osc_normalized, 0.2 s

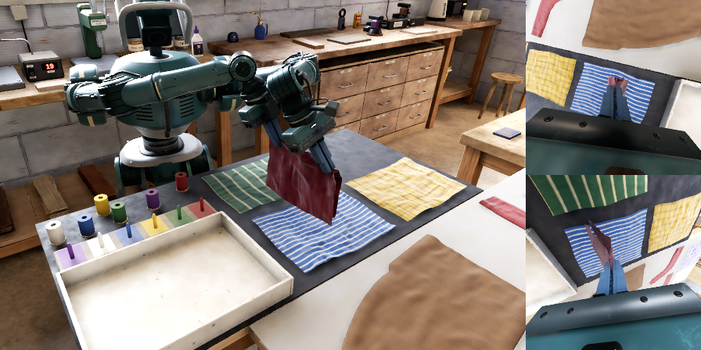R 456 240 231, 16 41 -90, -33 88 34, 2. L 615 295 232, 26 43 -86, 33 -88 -34, 3. Base. Camera 1290 -111 651, -81 30 -50, 34 94 2

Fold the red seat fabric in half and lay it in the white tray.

[0.000, 0.000, 0.000, 0.000, 0.000, 0.000, 0.99, 0.000, 0.000, 0.000, 0.000, 0.000, 0.000, 0.98, 0.042, -0.083, -0.013]
